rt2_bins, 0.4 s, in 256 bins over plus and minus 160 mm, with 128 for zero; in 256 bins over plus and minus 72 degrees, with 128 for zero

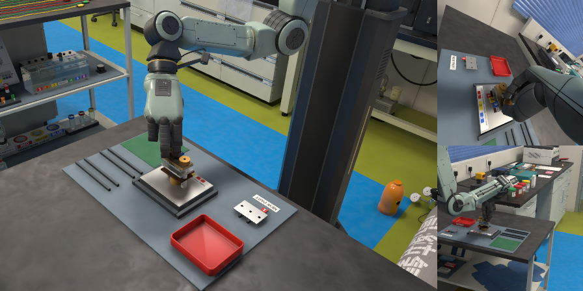R 581 -15 114, 1 0 -100, 63 78 1, 13, tips 21 38 149, 31 69 149, 8 71 149, -14 52 68. Base. Camera 1066 585 641, -61 -57 -56, -71 70 8

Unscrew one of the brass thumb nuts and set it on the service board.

0 128 128 129 127 128 128 221 129 109 134 130 136 131 128 135 131 128 128 128 128 128 128
